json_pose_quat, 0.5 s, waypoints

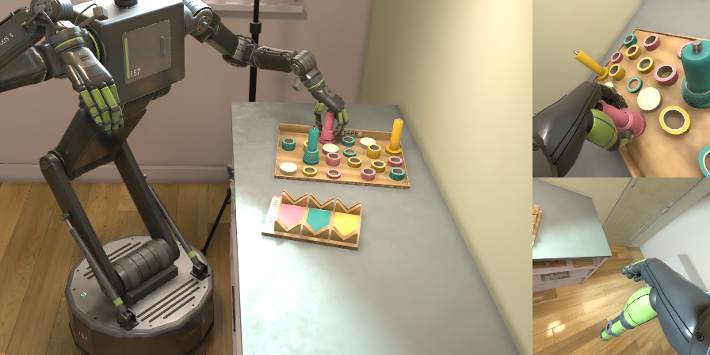R 374 -360 413, 0 0 -100, 100 0 0, 96, tips 15 -12 123, 21 106 124, 4 106 125, -13 107 122, -28 104 102. L 396 469 56, 1 1 -100, -94 -34 -1, 36, tips 15 -21 124, 24 -72 125, 6 -73 125, -10 -42 56, -22 -42 51. Base. Camera 1393 -1064 1081, -52 65 -56, 75 65 5
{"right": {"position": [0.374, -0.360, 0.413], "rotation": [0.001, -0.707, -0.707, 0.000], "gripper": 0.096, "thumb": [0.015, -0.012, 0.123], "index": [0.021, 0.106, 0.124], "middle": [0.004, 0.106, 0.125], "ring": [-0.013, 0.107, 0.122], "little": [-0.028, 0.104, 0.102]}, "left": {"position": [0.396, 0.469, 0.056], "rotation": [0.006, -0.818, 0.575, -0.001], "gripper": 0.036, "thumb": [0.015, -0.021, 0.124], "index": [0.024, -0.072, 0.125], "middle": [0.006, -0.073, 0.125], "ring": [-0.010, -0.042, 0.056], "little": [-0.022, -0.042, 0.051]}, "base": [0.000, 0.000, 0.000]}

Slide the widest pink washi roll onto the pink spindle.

{"left": {"position": [0.396, 0.470, 0.055], "gripper": 0.053, "thumb": [0.015, -0.012, 0.124], "index": [0.024, -0.080, 0.125], "middle": [0.006, -0.082, 0.125], "ring": [-0.010, -0.039, 0.059], "little": [-0.021, -0.039, 0.054]}}
